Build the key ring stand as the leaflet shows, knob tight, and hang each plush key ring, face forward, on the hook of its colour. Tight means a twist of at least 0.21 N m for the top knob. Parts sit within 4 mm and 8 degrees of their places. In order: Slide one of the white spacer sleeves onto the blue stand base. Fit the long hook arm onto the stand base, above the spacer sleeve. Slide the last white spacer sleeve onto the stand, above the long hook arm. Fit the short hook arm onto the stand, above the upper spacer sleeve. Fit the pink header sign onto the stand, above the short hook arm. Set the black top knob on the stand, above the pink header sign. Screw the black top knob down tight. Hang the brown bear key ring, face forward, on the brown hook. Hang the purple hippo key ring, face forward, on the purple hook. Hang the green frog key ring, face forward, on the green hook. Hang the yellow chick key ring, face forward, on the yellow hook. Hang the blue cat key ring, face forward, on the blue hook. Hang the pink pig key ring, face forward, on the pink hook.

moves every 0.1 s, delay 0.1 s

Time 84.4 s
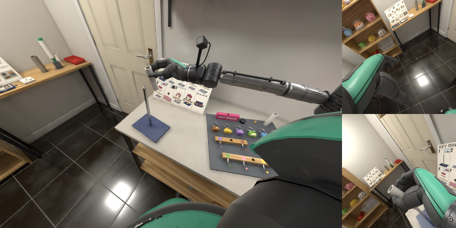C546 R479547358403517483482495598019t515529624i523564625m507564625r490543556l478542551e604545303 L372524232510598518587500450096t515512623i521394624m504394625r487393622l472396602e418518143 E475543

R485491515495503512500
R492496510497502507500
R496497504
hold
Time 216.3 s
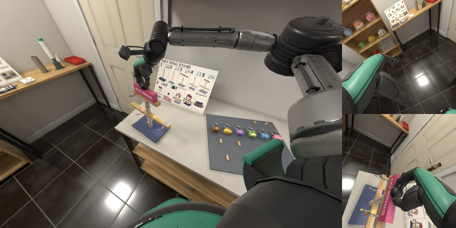C546 R471566361498600502448497585023t513527624i524565625m506566625r490542556l478542551e568514322 L372524232510598518587500450096t515512623i521394624m504394625r487393622l472396602e417519143 E475543

R500500500500549499500t505517496r500501499e459487504
R500500501499548500500
R500500501499548499500
R500501500500549499500e451499499
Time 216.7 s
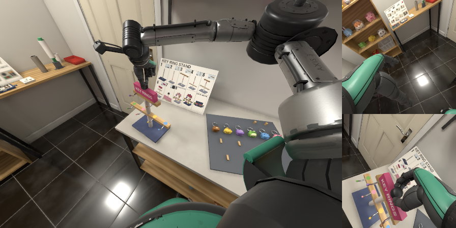C546 R471566361499600502516498599023t512527624i524565625m507566625r490543556l478542551e551511324 L372524232510598518587500450096t515512623i521394624m504394625r487393622l472396602e418518143 E475543

R500501500500548499500t507518495i498495498m499489496e452500496
R501501500500546499500e454495491
R501500499500538500500t510518495e462491489
R501499499500527500500
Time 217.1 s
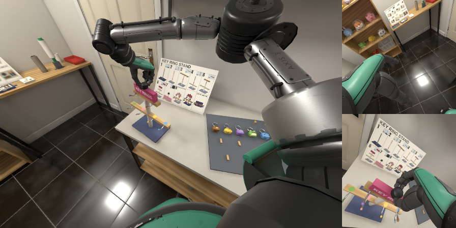C546 R471567361501600502570498571023t510528624i524565625m506566625r490543556l478542551e536510321 L372524232510598517587500450096t515512623i521394624m504394625r487393622l472396602e418518143 E475543

R500499501500515500500t512516495i499492498
R499499502500506500500
hold
Rt513516496
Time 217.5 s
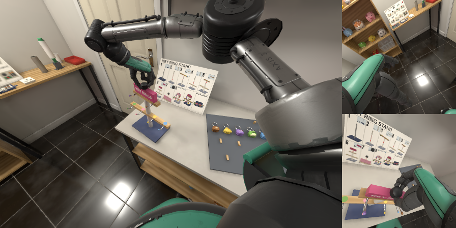C545 R471567361502600502586497551021t510528623i524565625m506564625r490543556l478542551e528510320 L372524232510598518587500450096t515512623i521394624m504394625r487393622l472396602e417519143 E475543

Rt512514497i498494498m500493497
Rt505506499i499497499m500497499
Rt500499500i500501500m500501500
Rt500499500i500501500
R499499501500500501500t501498500i500502500m500502500
Rt502498500i500502500m500502500
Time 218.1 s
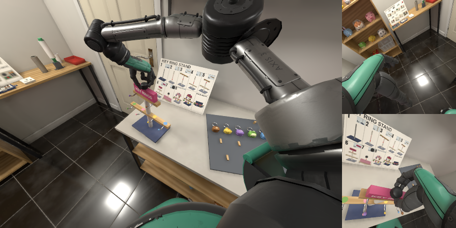C546 R471567361502600502586497550026t508526623i524567625m506566625r490543556l478542551e528510320 L372524232510598518587500450096t515512623i521394624m504394625r487393622l472396602e418519143 E475543

Rt502496500i500505500m500505500r500500501
Rt503490500i500510500m500512499r500499502l500499501
Rt504486501i500515501m500516500r500498506l501498505
Ri499511500m500512500r500499504l500499504
